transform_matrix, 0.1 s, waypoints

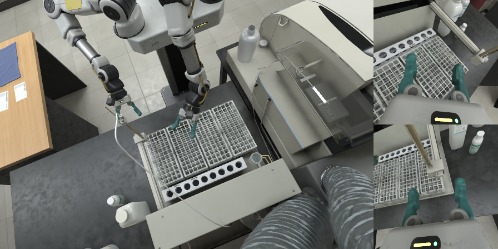R 344 -333 272, 78 0 -62, 0 -100 0, 72. L 498 -144 277, 55 -63 -55, -75 -66 1, 72. Camera 767 -140 1072, -34 2 -94, 37 92 -11
right matrix: 0.622 -0.002 0.783 0.344 -0.005 -1.000 0.001 -0.333 0.783 -0.004 -0.622 0.272; gripper: 0.072
left matrix: 0.368 -0.752 0.546 0.498 -0.414 -0.659 -0.628 -0.144 0.832 0.005 -0.554 0.277; gripper: 0.072

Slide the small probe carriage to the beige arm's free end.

done
